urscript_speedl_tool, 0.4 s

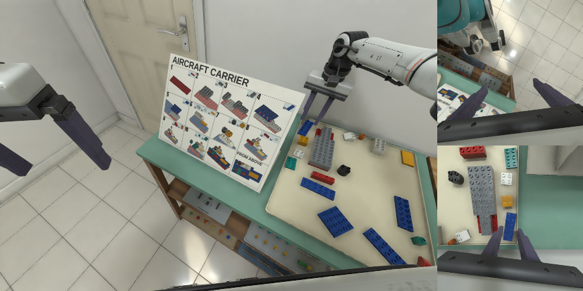R 350 442 500, 0 100 -1, -78 0 63, 39. L -274 255 169, 0 100 0, -100 0 -9, 128. Base. Camera 498, 0 77 64, 100 0 0

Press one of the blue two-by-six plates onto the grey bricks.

speedl(in_tool([-0.001, 0.002, 0.009, 0.00, 0.00, 0.00]), a=5) # right
rq_move(176) # right
speedl(in_tool([0.000, 0.000, 0.000, 0.00, 0.00, 0.00]), a=5) # left
rq_move(0) # left
set_base([0.000, 0.000, 0.000])
